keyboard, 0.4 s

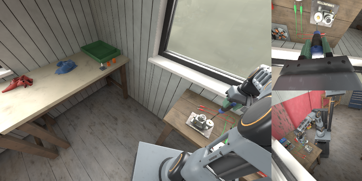R 477 434 280, 1 100 0, -93 1 36, 31. Base. Head 12 49. Camera 1476, 0 75 66, 100 0 0

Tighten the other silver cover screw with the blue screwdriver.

> a2 w3 e52 x9
